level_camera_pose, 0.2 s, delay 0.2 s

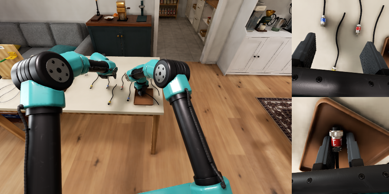R -32 685 723, -1 100 0, 81 1 59, 23. L -259 548 749, 1 87 50, 100 1 -4, 80. Camera 703, 0 71 70, 100 0 0
R492671431499600500581501559023 L435637437501587550600501496080

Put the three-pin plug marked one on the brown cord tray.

R492670431499600500581501559027
